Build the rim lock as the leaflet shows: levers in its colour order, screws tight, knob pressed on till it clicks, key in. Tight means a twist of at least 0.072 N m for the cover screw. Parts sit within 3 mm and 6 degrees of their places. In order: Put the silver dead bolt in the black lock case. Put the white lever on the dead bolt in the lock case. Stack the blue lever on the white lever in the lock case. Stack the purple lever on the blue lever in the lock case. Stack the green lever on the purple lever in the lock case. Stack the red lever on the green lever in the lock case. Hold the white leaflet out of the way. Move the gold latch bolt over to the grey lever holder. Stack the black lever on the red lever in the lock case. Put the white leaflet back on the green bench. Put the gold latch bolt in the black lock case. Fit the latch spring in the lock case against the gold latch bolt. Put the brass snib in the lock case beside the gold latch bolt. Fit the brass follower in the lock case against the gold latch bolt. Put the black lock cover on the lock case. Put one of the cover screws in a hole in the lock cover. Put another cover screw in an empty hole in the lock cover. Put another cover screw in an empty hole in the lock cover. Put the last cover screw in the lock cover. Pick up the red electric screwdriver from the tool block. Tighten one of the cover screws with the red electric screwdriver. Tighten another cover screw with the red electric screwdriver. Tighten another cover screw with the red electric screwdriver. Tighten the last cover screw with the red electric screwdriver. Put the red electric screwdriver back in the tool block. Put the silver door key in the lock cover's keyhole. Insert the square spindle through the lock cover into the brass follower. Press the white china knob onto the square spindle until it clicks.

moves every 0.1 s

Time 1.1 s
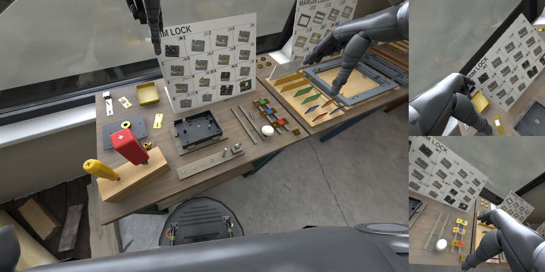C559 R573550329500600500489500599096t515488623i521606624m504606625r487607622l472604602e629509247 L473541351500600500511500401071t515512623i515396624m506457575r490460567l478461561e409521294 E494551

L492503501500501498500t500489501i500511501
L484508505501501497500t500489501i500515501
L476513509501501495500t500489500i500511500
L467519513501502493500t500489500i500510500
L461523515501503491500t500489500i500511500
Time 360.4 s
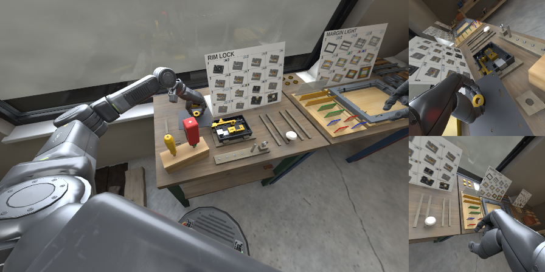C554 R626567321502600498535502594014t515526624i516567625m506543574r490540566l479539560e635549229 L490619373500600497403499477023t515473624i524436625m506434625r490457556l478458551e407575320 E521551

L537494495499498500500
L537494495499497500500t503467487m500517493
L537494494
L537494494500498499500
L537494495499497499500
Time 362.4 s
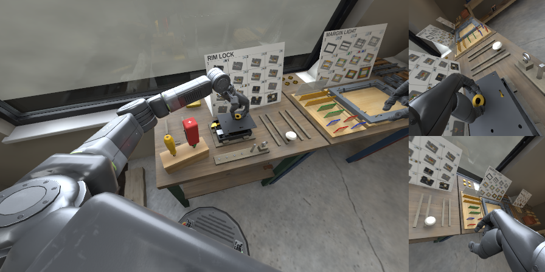C554 R626567321502600498535502594014t515526624i516567625m506543574r490540566l479539560e634549229 L538618368501600493406499467023t515473624i524436625m506434625r490457556l478458551e444579331 E521551

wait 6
L498497499
hold
hold
L498498500
hold
hold
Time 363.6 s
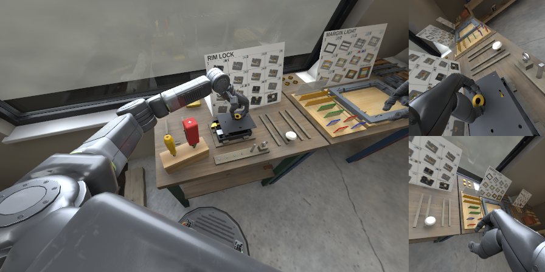C554 R626567321502600498535502594014t515526624i516567625m506543574r490540566l479539560e634549229 L538619368501600493406499467023t515473624i524436625m506434625r490457556l478458551e444579331 E521551

L497497498
L496498496500499500500i498515495m499517493
L493499494
L491500493500499500500
L489501492500499500500
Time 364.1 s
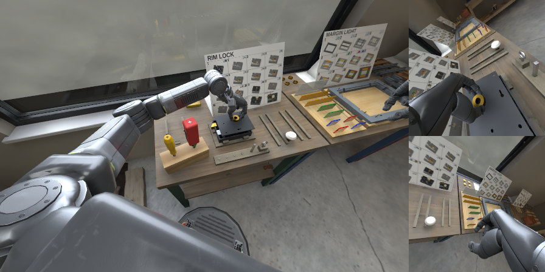C554 R626567321502600498535502594014t515526624i516567625m506543574r490540566l479539560e634549229 L535619366501600494406499466023t515473624i524436625m506434625r490457556l478458551e441580330 E521551

L490501492
L492500494
L495498496500499500500
L497498498
hold
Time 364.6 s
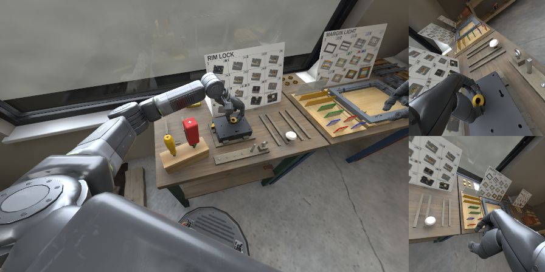C554 R626567321502600498535502594014t515526624i516567625m506543574r490540566l479539560e635549229 L532620364502600494407499464023t515473624i524436625m506434625r490457556l478458551e437581329 E521551

hold
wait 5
L499498500499501499500
L498499500
L498501500
L498502500
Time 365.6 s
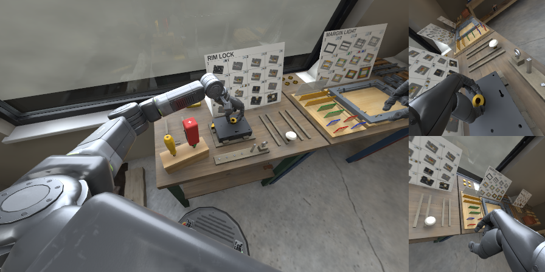C554 R626567321502600498535502594014t515526624i516567625m506543574r490540566l479539560e634549229 L532621364502600493406500465023t515473624i524436625m506434625r490457556l478458551e437581329 E521551

L499503499
L499503499
L499501499
L499498499
hold
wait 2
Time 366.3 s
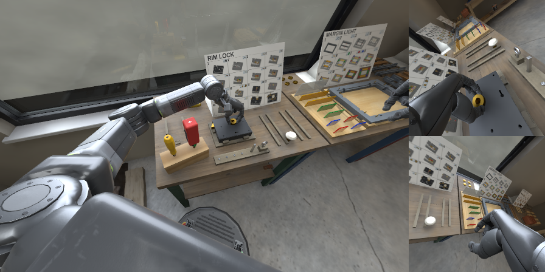C554 R626567321502600498535502594014t515526624i516567625m506543574r490540566l479539560e635549229 L532622364502600493406500465023t515473624i524436625m506434625r490457556l478458551e437582329 E521551

hold
hold
hold
L499497500501500499500
hold
L499498499
hold
L499499499
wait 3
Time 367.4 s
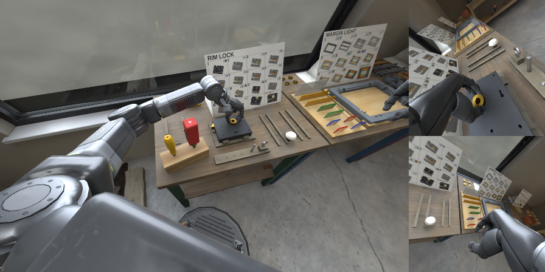C554 R626567322502600498535502594014t515526624i516567625m506543574r490540566l479539560e635549229 L532622364503600494406501465023t515473624i524436625m506434625r490457556l478458551e437582329 E521551

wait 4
L499497499
hold
hold
L499498500
L499499500t502479494i498510497m500511497
Lt500496499i500502499m500502499
Lt500501500i500499500m500499500
Lt500501500i500498500m500498500
Lt500501500i500498500m500498500
Lt500501500i500498500m500498500
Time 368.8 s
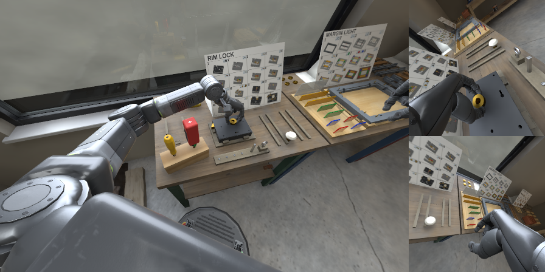C554 R626567322502600498535502594014t515526624i516567625m506543574r490540566l479539560e635549229 L532622364503600494406501465029t515476624i524433625m506431625r490457556l478458551e437582329 E521551

Lt500506500i500493500m500493500r500502502l500501502
Lt500509500i500490500m500490500r500501504
Lt500507500i499492500m500491500r500503504l501502505
Lt500503500m500494500r500501505l501503504
Lr500500504l501501505
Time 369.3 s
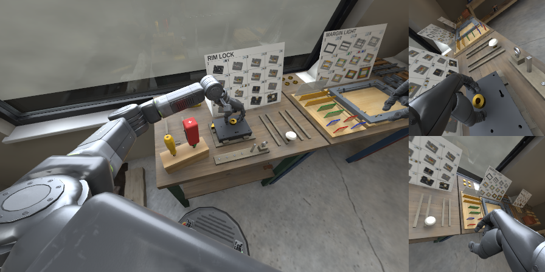C554 R626567322502600498535502594014t515526624i516567625m506543574r490540566l479539560e635549229 L532622364503600494406501465048t515484624i524423625m506420625r490460562l478461556e437582329 E521551

Lr500500504l500500504
Lm501499500r500500502l500500502
Lr500500502l500500501
Lr500500502
Lt500499500m500501500
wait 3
Lm499501500
hold
Lm500501500
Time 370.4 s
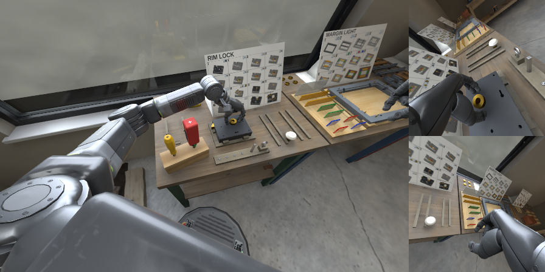C554 R626567322502600498535502594014t515526624i516567625m506543574r490540566l479539560e635549229 L532622364503600494406501465047t515484624i523423625m506421625r490460566l478461559e437582329 E521551

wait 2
Ri499501501 Lm500501501
Rt500493501i499509502
Rt499480502i499522502
Rt500469500i500531499 Lm500501500
Rt500470497i501527496
hold
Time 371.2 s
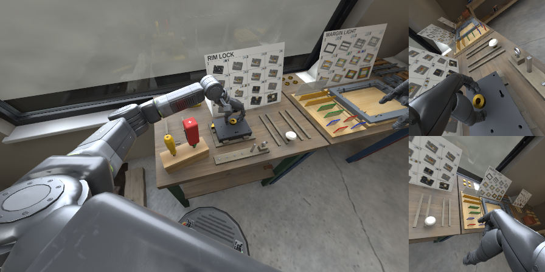C554 R626567322502600498535502594064t515493624i515601625m506544574r490540566l479539560e634549229 L532622364503600494406501465046t515483624i523423625m506422626r490460566l478461559e437582329 E521551

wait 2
Lm500500499
hold
R498499499t500507501i499499500
R494501499500499500500t500513501i499493500 L499496500
R488504499500498500500t500514500i500490500 L499492500
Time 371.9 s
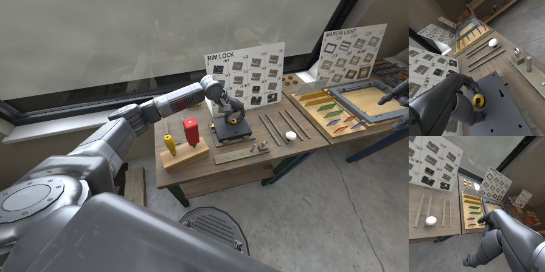C554 R625568321502600498534502594056t515498624i515595626m506544574r490540566l479539560e635549229 L532622364503600494406501465046t515483624i523423625m506422625r490460566l478461559e437582329 E521551

R477509499500497500500t500513493i500492498 L498484500
R467513499500495500500t500513486i500491490 L497478501500499500500m500501501
R458518499500494500500t501511484i501488482 L492473503500497500500
R452521499501493500500t501510489i501490485 L485472504500495500500
R449523499501492500500t501512495i501491492 L473476506501491500500
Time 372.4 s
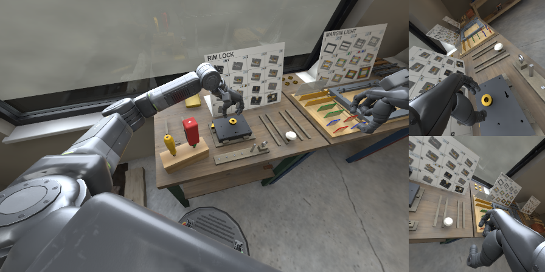C554 R606577321502600499525501597028t516518607i516577608m506544574r490540566l479539560e634553231 L528610366503600494408501460046t515483624i523423625m506423626r490460566l478461559e434578330 E521551

R448523498500492500500t501510499i501490499 L462480508501488501500
R448522498500492501500t501510500i501488500e495508517 L452484510501484501500
R448523499500492501500i501495500e494509520 L447486511501482501500
R448523499500492500500i501495500e492511524 L444488512501481501500
R448524498500492500500t500495499i501497499e490514526 L443488512501480501500
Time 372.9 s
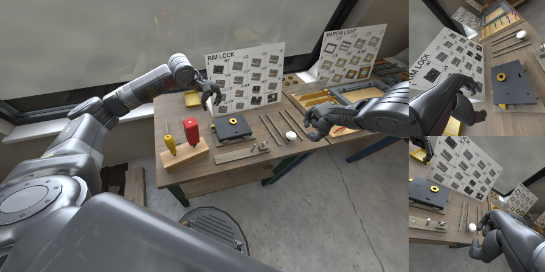C554 R579590321502600499511501599010t517530607i518565608m506544574r490540566l479539560e632558241 L503603372503600498424501434046t515483624i523423625m506423626r490460566l478461559e416573326 E521551

R449523498500492501500t500497498i501492497m500500498r500500498l500501498e488515527 L444488512501480501500
R449523498501492501500t500501500i500499500m500500501r499500500l501500500e485516528 L445488511501480501500
R449524498501492501500m500500501r500500501e482517530 L445488511500481502500
R449523498501492500500r500500501l500500501 L445487511501481502500
R450524499500493500500t500502500 L450489510501483502500
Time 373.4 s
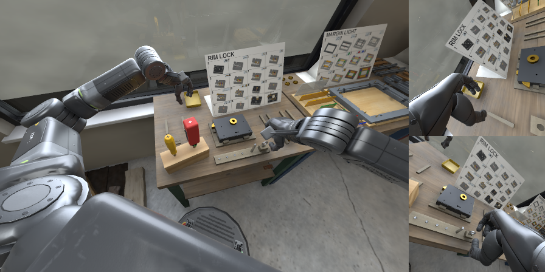C554 R553602320501600500496500600009t517530607i518563608m506544574r490540566l479539560e623566256 L474597378501600500452501412046t515483624i523423625m506423626r490460566l478461559e398566316 E521551

R450523499500493501500 L457490509500485501500
R451523498500492501500 L469493506500489501500
R451523498501492501500 L480494504500492501500
R452523498501492501500e469516525 L491496501
R453523497500492501500
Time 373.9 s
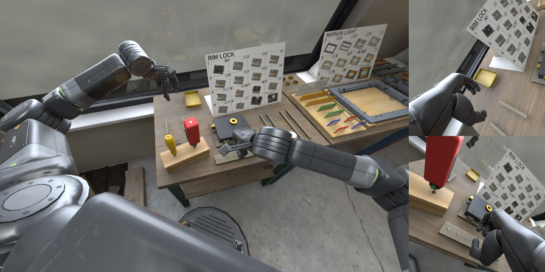C554 R527615319500600500482500598008t517531606i518563608m506544574r490540566l478539560e609577270 L462594381500600500465500406046t515483624i523423625m506423626r490460566l478461559e392563311 E521551

R460522498500494500500
R469522498501495500500
R480520498
R490517498500498501500
R496511499
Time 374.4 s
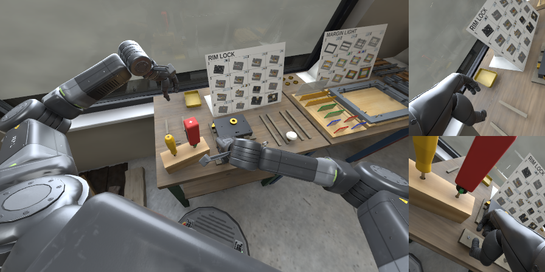C554 R515626319500600500476500597008t517531606i518563608m506544574r490540566l478539560e598584275 L462594380500600500465500406046t515483624i523423625m506423626r490460566l478461559e392563311 E521551

R499507499
R500503499
hold
hold
hold
hold
hold
R501499499
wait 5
R501499499 L502498498
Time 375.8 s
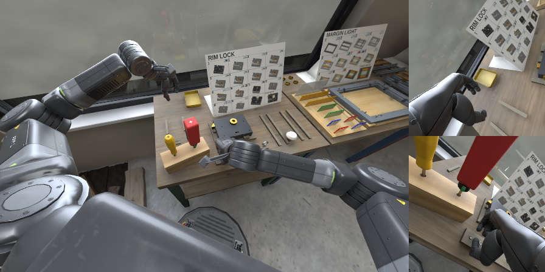C554 R515627319500600500476500597008t517531606i518563608m506544574r490540566l478539560e598585275 L462595380500600500465500406046t515483624i523423625m506423626r490460566l478461559e392563311 E521551

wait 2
L501499499
hold
Ri500501500
Rt501497504i499504505m500500503
Rt501488513i498516515m499500517
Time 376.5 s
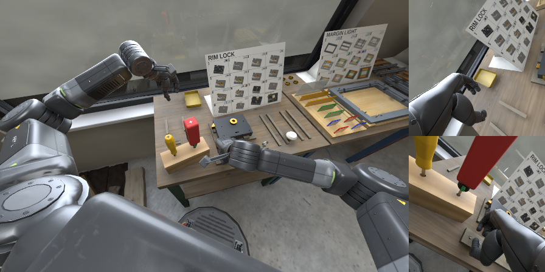C554 R515627319500600500476500597009t517530607i518564609m506543575r490540566l478539560e598585274 L462595380500600500465500406046t515483624i523423625m506423626r490460566l478461559e392563311 E521551

Rt500473517i500531516m498519539
Rt499465511i503532509m499550544
Rt498474504i505520502m501559529
Rt498484499i506510499m502535510
Ri504505499m501518500
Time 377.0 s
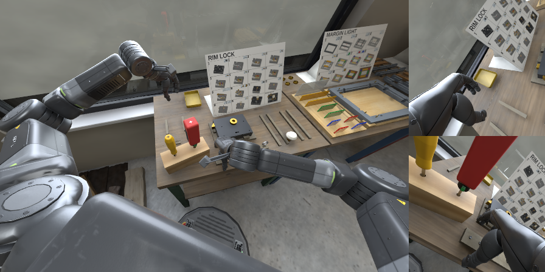C554 R515627319500600500476500597095t516491624i521603625m506599626r490540566l478539560e598585274 L462595380500600500465500406046t515483624i523423625m506423626r490460566l478461559e392563311 E521551

hold
hold
R502493501501501500500t499510501i500491501m500493500
R503486505501502500500t499516501i500488501m500488500
R505475510500504500500t500515501i500489500m500488500e498485509
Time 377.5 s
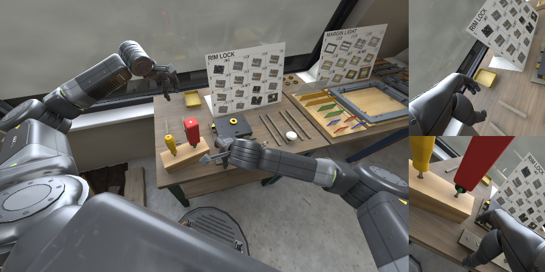C554 R516625320500600500477500597085t515498624i523597626m506598625r490540566l478539560e598584275 L462595380500600500465500406046t515483624i523423625m506423626r490460566l478461559e392563311 E521551

R506467514500506500500t500513500i500489500m500488500e497480513
R508458520500508500500t500513500i500488500m500488500e496476514
R510457524500510500500t500507500i500488500m500488500e494476515
R513461531500512500500t500505500i500495500m500495500
R516473536500515500500t500503500i500495500m500495500
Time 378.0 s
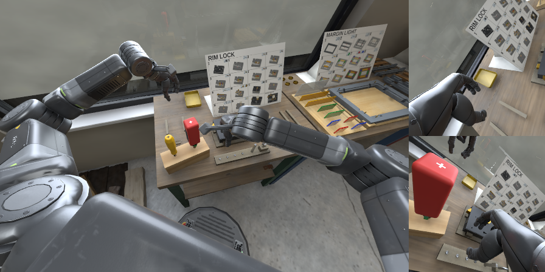C554 R520606332500600500493500600052t515514624i523580625m506581625r490540566l478539560e596573282 L462595380500600500465500406046t515483624i523423625m506423626r490460566l478461559e392563311 E521551

R518485542500517500500i500499500m500499500
R520496547500519500500t501510499i500494500m500494499r500500498l500500498
R520506547500519500500t500501500i500499500m500499500r500499500l501500500e483495510
R519514545501518500500t500508499i500494499m500495499r500500499l501500499e482498510
R516521537501515499500t499496500i500501500m500501500r500500501l500500501
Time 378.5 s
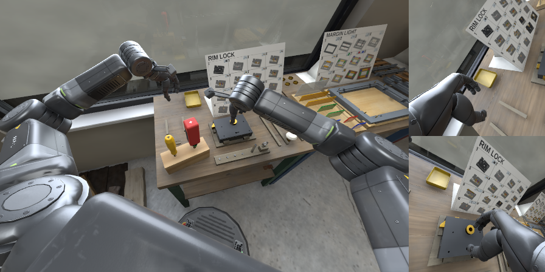C554 R529605356499600499525501597041t515520624i523575625m506576625r490540565l479539559e589569287 L463595380500600500465500406046t515483624i523423625m506423626r490460566l478461559e392563311 E521551

R512525527501511499500
R507523517501507500500l500500501
R504519508501504500500
R502513502
R501508500
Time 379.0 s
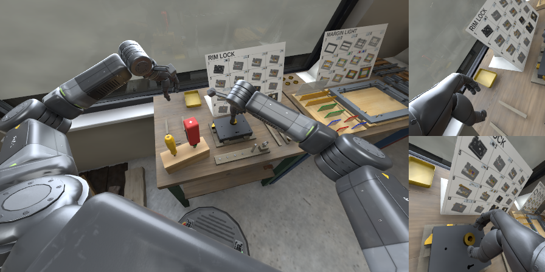C554 R533615364500600499536501593046t514517624i523577625m506577625r490540566l479539560e583573288 L462594380500600500465500406046t515483624i523423625m506423626r490460566l478461559e392563311 E521551

R501503499
hold
hold
hold
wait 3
R501501498
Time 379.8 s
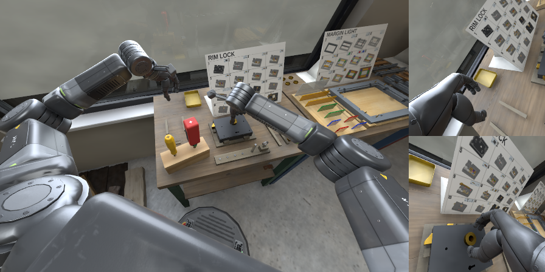C554 R533616364500600500536500593046t514517624i523577625m506577625r490540566l479539560e583574288 L462594380500600500465500406046t515483624i523423625m506423626r490460566l478461559e392563311 E521551

R501504498
R501508498
R501510498
R501510498
R501507498
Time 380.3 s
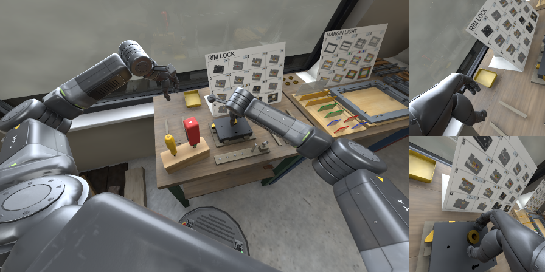C554 R533621364500600500536500593046t514517624i523577625m506577625r490540566l479539560e583576287 L462594380500600500465500406046t515483624i523423625m506423626r490460566l478461559e392563311 E521551

R500503499
hold
R500499499
hold
Ri501500500
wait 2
Rt501505501i500495500m500496501
hold
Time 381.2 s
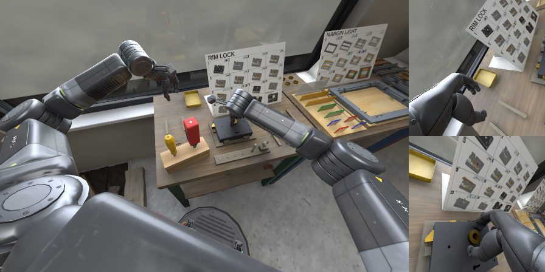C554 R533622364500600500536500593041t515519625i524574625m506575625r490540566l479539560e583577287 L462594380500600500465500406046t515483624i523423625m506423626r490460566l478461559e392563311 E521551

Rt500505500i500495500m500495500
Rt500505500i500495500m500495500
Rt500505500i500495500m500495500
Rt500505500i500495500m500495500
Rt500505500i500495500m500495500
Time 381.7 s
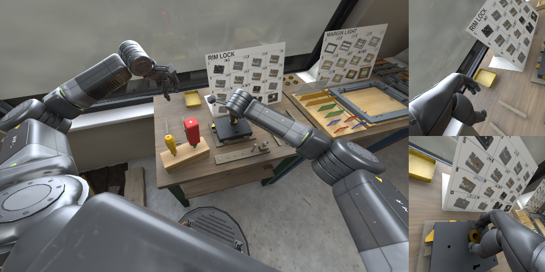C554 R533622364500600500536500593028t515525625i524567626m506568626r490540566l479539560e583577287 L462594380500600500465500406046t515483624i523423625m506423626r490460566l478461559e392563311 E521551

Rt500501500i500499500m500495500
Rt501510498i499495499m500496499
Rt502526491i498488496m500490495r500500497l500500498
Rt504539483i497481493m500483492l501500497
Rt505541481i497479492m499482491r500500497
Rt505541481i497478492m499480491r500500497l501501497
Rr500500497
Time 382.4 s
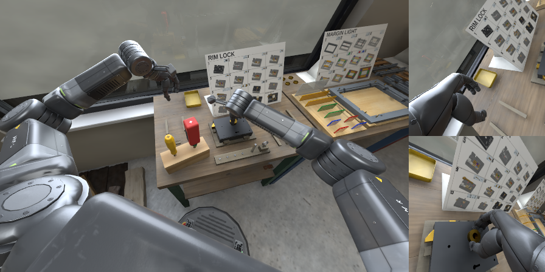C554 R533622364500600500536500593023t515528624i524566625m505566625r490540562l479539556e583577287 L462594380500600500465500406046t515483624i523423625m506423626r490460566l478461559e392563311 E521551

Rt506540481m500481491r500500497l500500498
Rr500500497l500500498
hold
Rr500501498l500501498
hold
hold
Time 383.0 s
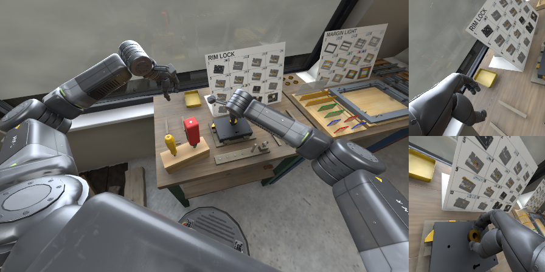C554 R533622364500600500536500593023t515528624i525566625m506566625r490541558l479541552e583577287 L462594380500600500465500406046t515483624i523423625m506423626r490460566l478461559e392563311 E521551

R501499499r499501499l500501499
R502498498
hold
R502498498i495477492r500501499
R502499498
hold
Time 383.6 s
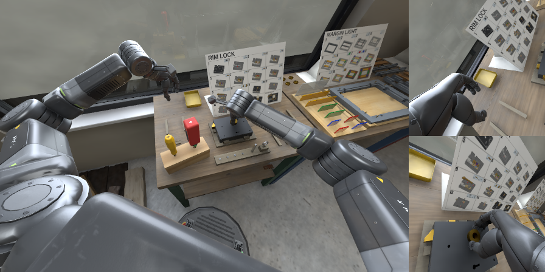C554 R534622364500600500536500593023t515528624i523567626m506566625r490542556l478542551e584577286 L463594380500600500465500406046t515483624i523423625m506423626r490460566l478461559e392563311 E521551

hold
hold
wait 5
R501499498500499500500
hold
hold
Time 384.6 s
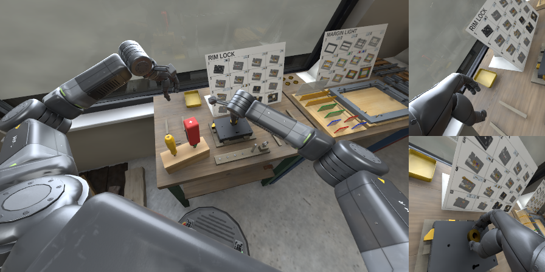C554 R534622364500600500535500594023t515528624i523567626m505566625r490542556l478542551e584577286 L463594380500600500465500406046t515483624i523423625m506423626r490460566l478461559e392563311 E521551

hold
R501499498
R501499498500499501500
hold
R500499498500500500500
hold
